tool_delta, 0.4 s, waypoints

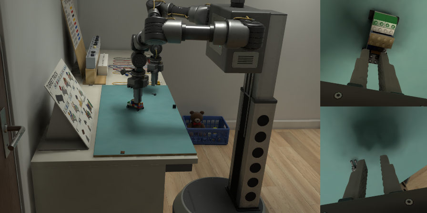R -7 600 1899, 0 100 0, 42 1 91, 21. L -85 603 1621, 0 100 0, 60 -1 80, 15. Base. Camera 668, 2 36 93, 100 -4 0

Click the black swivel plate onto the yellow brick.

R500500500 L499504503500500500485 B500500500
